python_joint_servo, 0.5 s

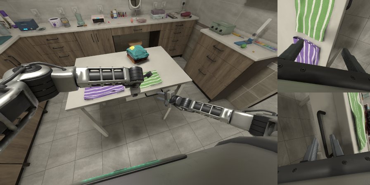R joints 15 51 -54 83 -162 -4 -45, 485 -247 782, 75 46 -47, 52 4 86, 31. L joints 77 3 -101 85 -132 78 4, 489 -55 918, 50 3 -87, -87 -5 -50, 99. Torso joints 478. Base. Head -12 52. Camera 113 -16 1344, 60 -13 -79, -21 -98 0
right.servo_j([0.262, 0.898, -0.944, 1.456, -2.831, -0.070, -0.789])
right.gripper.move(0.031)
left.servo_j([1.351, 0.049, -1.760, 1.485, -2.311, 1.366, 0.077])
left.gripper.move(0.099)
torso.move(0.478)
base.move(0.000, 0.000, 0.000)
head.move(-0.210, 0.908)

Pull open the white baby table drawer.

right.servo_j([0.385, 0.824, -1.070, 1.325, -2.650, -0.109, -0.935])
right.gripper.move(0.028)
head.move(-0.208, 0.909)
